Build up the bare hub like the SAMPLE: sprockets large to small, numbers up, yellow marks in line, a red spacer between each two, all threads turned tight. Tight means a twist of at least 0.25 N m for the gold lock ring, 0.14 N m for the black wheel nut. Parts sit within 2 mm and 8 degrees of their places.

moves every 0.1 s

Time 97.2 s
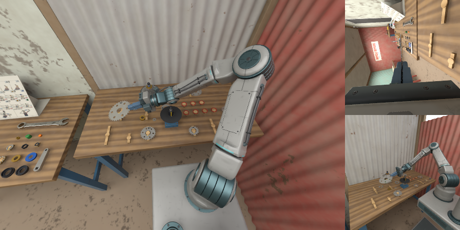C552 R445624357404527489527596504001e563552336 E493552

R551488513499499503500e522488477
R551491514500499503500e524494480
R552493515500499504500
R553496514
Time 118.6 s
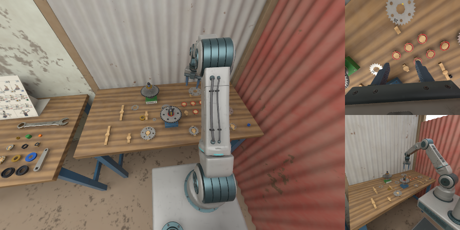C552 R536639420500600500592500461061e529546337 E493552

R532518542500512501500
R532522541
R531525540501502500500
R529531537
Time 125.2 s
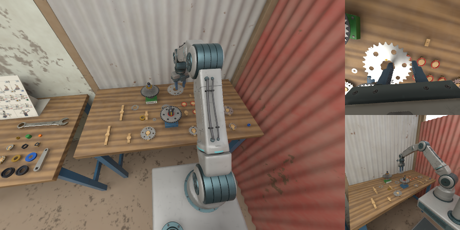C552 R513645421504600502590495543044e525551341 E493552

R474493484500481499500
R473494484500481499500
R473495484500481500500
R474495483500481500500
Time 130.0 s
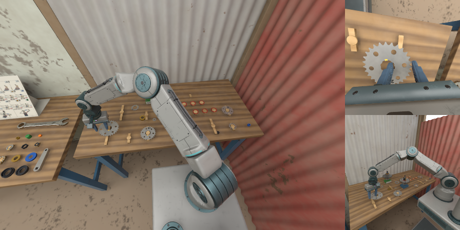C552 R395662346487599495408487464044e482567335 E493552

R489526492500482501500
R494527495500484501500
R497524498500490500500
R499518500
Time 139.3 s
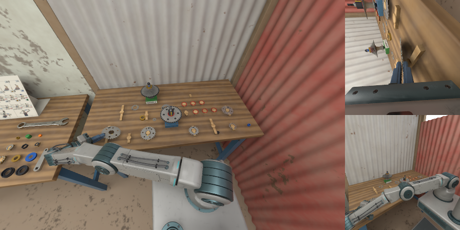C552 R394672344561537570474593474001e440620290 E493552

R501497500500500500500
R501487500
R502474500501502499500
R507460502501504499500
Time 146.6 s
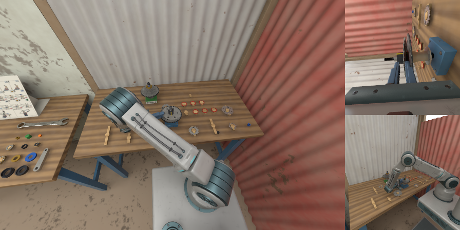C552 R487651369593500536500600500012e459574315 E493552

R479499491500501500500
R481494491499506503500
R491489494498512506500
R501485499498516508500
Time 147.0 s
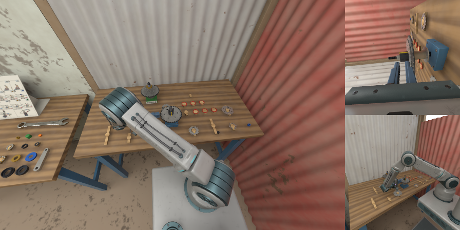C552 R481648366597506526494600499012e459573315 E493552

R505485500498516509540
R506485502499516509540
R507487504499516509540
R509489506499517509512
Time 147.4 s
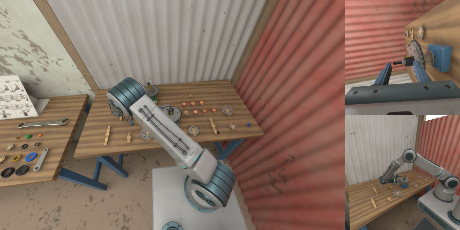C552 R484642367598519503481598500054e466568320 E493552

R510491506500517509500
R511492507501517509500
R511493508501516509500
R511494508501516509500
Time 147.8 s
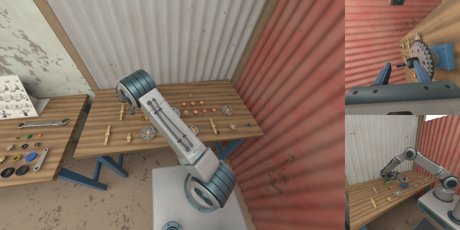C552 R488639370593532480469595507054e474566327 E493552

R511495508502516508500
R511496509503517508500
R511497510503516508500
R511498510504516508500
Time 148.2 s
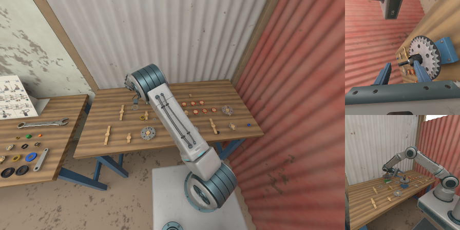C552 R492638373581543461461590519054e481565333 E493552

R511499510505516508500e515498511
R511500511505517508500
R511500511505517508500
R511501511505516507500
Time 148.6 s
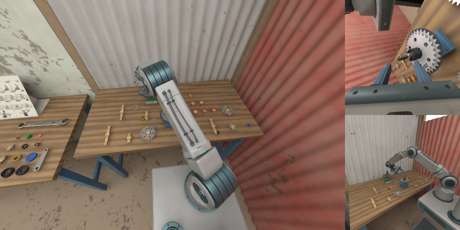C552 R497638378564555447458583535054e488564337 E493552

R510501511506516507500
R510502511506516506500
R511503512506516506500
R511504512507516506500
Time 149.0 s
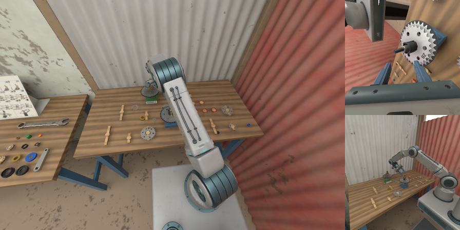C552 R501639383546565439461576552054e496564342 E493552

R509503512507516505500
R506502508505510503500
hold
hold
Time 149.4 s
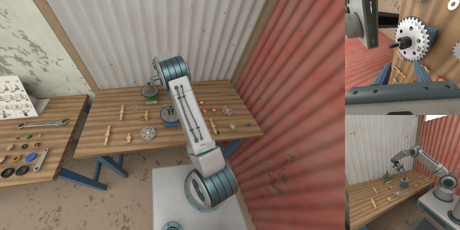C552 R503640385536570438465571561054e501563344 E493552

hold
R505501505503506502500
R509503510506513503500
R511505514507517504500
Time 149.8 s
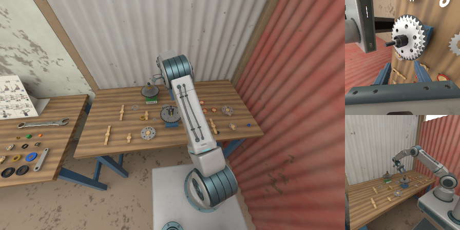C552 R505641388527574439470567568054e503563344 E493552

R510506514508517504500
R509507514509516503500
R510507513509516502500e510496501
R510508513509516502500
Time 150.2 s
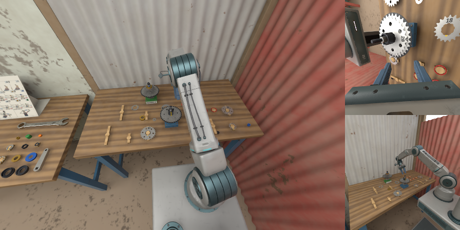C552 R509644394510582444486557581054e509562346 E493552

R510508513509516501500
R510509513509517501500
R510510514509517500500
R509511514509516500500
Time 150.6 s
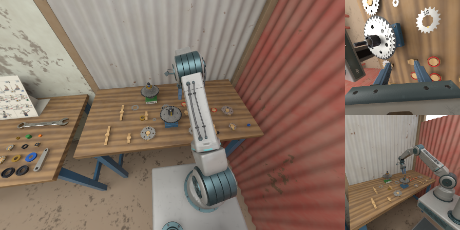C552 R513648399497589454506546589054e514560346 E493552

R510511513509516499500
R510512512509516499500
R509513512509516498500
R508514512509516498500
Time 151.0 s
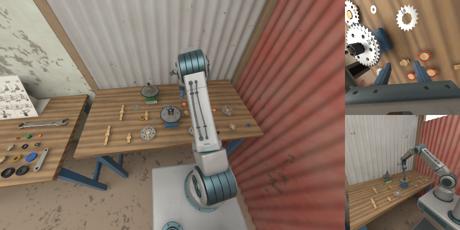C552 R517653404490594467528534590054e516559346 E493552

R508514511509516497500
R509515510508516496500
R508516509508516496500
R506517508508516496500e492500498
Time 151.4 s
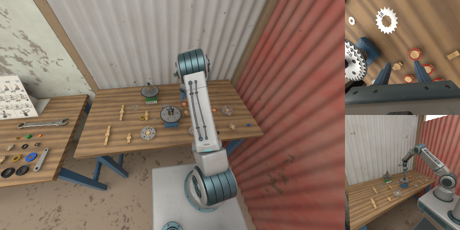C552 R521660408489598481550522584054e516558345 E493552

R506517508508517495500
R505518507507516495500
R505518506507516494500
R504519504507516494500
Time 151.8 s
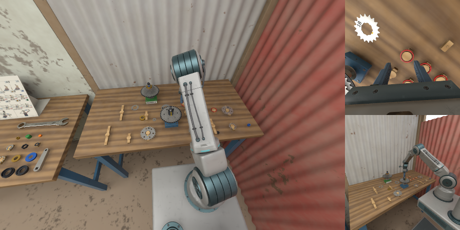C552 R523667411494600493570509571054e512559345 E493552

R502518503506516494500
R501517502505512495500
R502515501503507497500
R501509500
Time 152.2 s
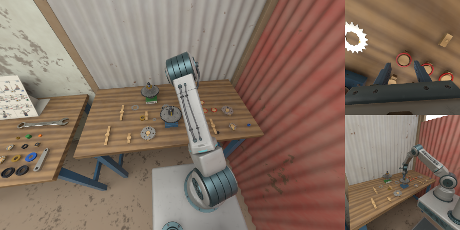C552 R524674412500600500580500561054e508561345 E493552

R501503500500501499500
R500500500
hold
R500500500500501500500
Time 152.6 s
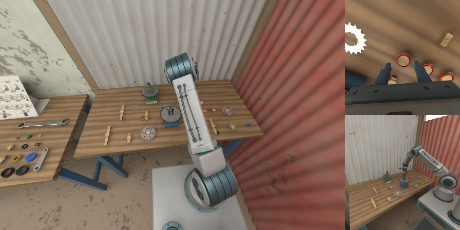C552 R524674412500600500580500560054e507562345 E493552

R500500500500507500500
R500501501500513500500
R500502501500517500500
R499503502500518501500
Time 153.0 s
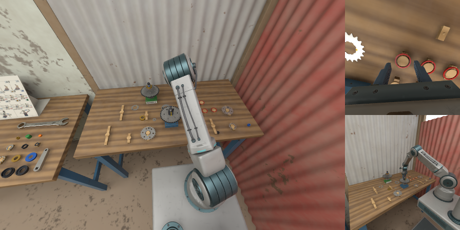C552 R523675412500600500590500544054e506563345 E493552

R499503502500518501500
R500503502500518500500
R500503501500518500500e490507500
R500504501500517500500
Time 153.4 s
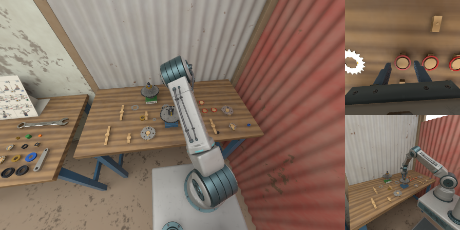C552 R523676413500600500598500519054e503565346 E493552

R500507500500511500500
R500508500
R500506500
hold
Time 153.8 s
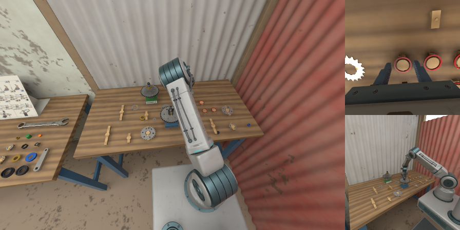C552 R523679413500600500599500512054e502567347 E493552

hold
hold
R500500500500500500475
hold
hold
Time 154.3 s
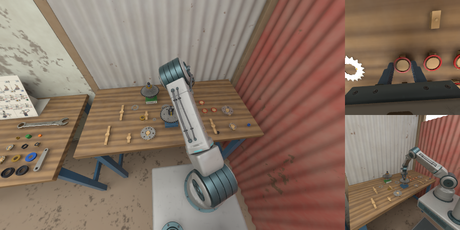C552 R523679413500600500599500513041e502567347 E493552

hold
R501493499
R501480499500500499500
R499464498
R496453494500500498500
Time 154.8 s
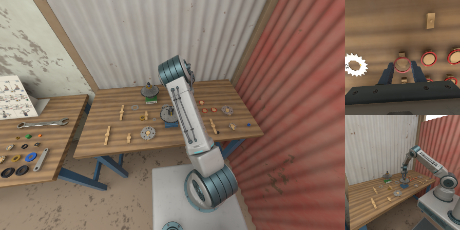C552 R523671413500600500599500512041e502563344 E493552

R493448488500500498500
R489448482500500498500
R486452476500500498500e489468464
R482457470500500498500
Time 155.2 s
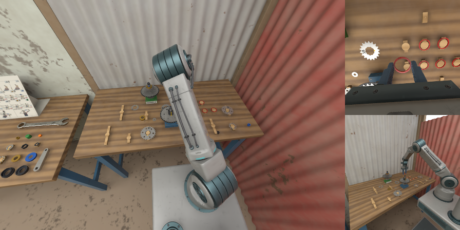C552 R519650406503600501599497512041e499549331 E493552

R478463465500500498500
R476468460500500498500
R474475457500500498500
R472481455500500498500
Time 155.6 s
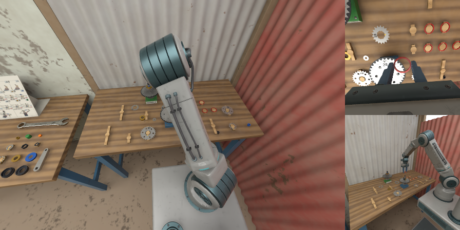C552 R509637390505600501599494512041e496537313 E493552

R473491456500500498500
R474503458499500498500e494488467
R481516468499500498500
R490527484
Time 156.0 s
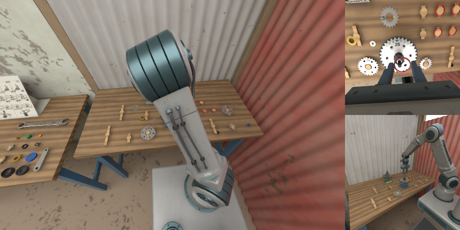C552 R499637373509600501599491512041e494531299 E493552

R497530497
R501525501
R500515500
R501507499
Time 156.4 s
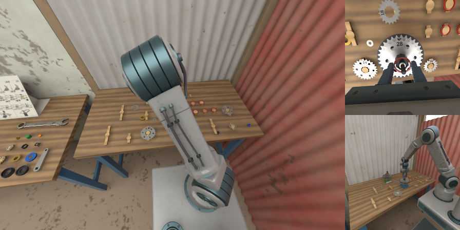C552 R499647372509600501599491512041e491535303 E493552

R500502500
hold
hold
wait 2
R499501500501500498500
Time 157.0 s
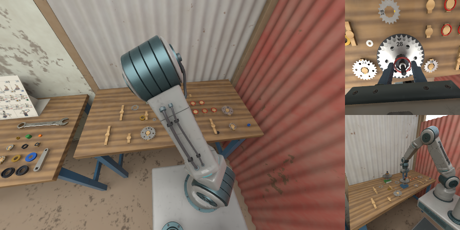C552 R498648372509600501599491512041e491535303 E493552

R498502500502500497500
R500502500
R503501501
R504501501500500502500
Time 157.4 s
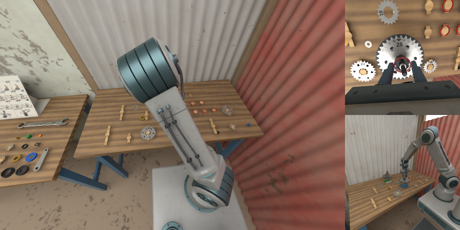C552 R498649372511599503599489512041e489535302 E493552

R502501500499500504500
R502501500499500505500
R501501500499500506500
R501502500499500506500
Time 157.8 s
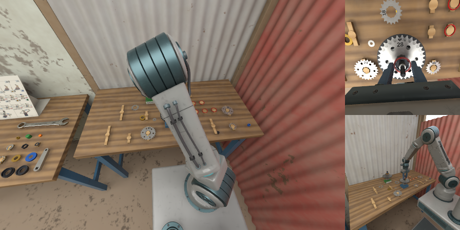C552 R499649372503600501599497512041e493534304 E493552

R500502500500500505500
R500504500
R500505500
R500506500
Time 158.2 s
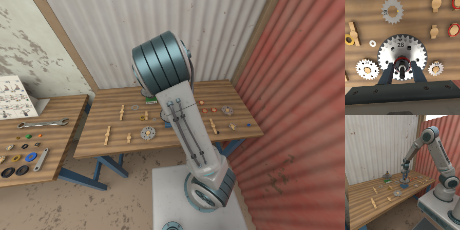C552 R498651372500600502599500512041e495534306 E493552

R500506500
R500506500
R500506500499500500500
R500506500
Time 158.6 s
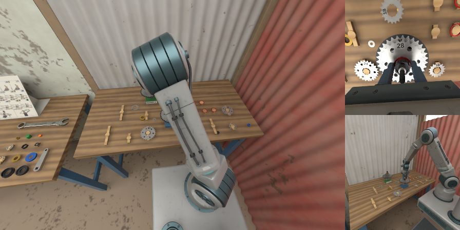C552 R498653372500600501599500512041e494535307 E493552

R500506500
R500506500
R500506500
R500504500
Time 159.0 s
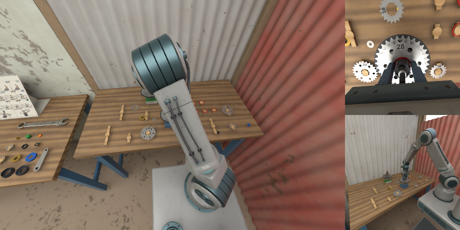C552 R498656372500600501599500512041e493536309 E493552

R500502500
hold
hold
R500500500
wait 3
R500500500500500500513
hold
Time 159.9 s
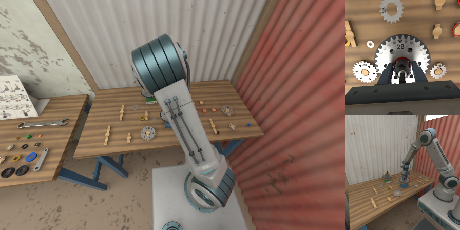C552 R498656372500600501599500512053e493536309 E493552

hold
hold
R500499500
R500488500
R500475500
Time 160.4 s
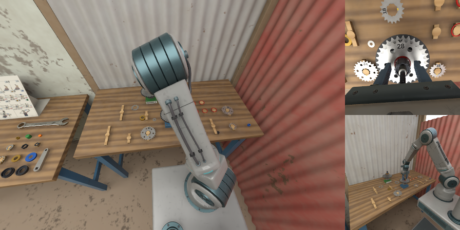C552 R498653372500600501599500512054e494535308 E493552

R503464494
R505462486500500500540
R501474471500500500540
R493492457500500500540
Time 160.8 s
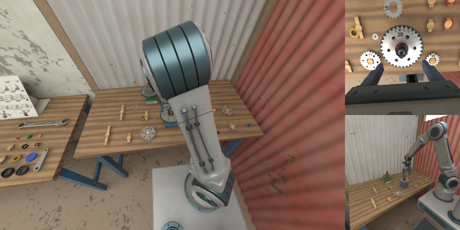C552 R499640364499600501599500512102e501528297 E493552

R481509454500500500518
R472519459
R464526467e480505491
R460530473
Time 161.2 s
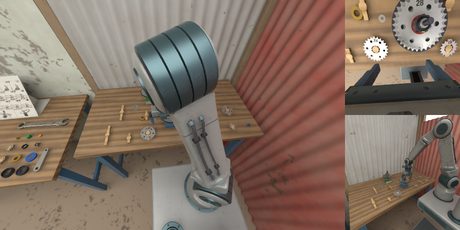C552 R486649348500600501599500512110e501526289 E493552

R458533481
R459535488499500500500
R461536497
R463535504
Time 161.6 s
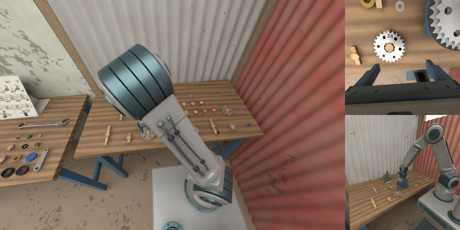C552 R470663344501600500599499512110e486534292 E493552

R471531511
R479525514
R487519512
R493515508
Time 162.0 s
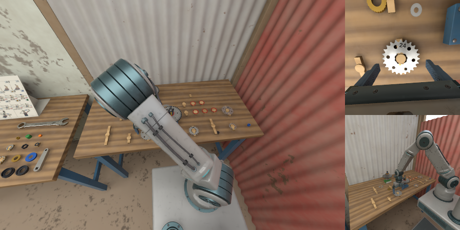C552 R462673349501600500599499512110e476543299 E493552

R498509504
hold
hold
hold
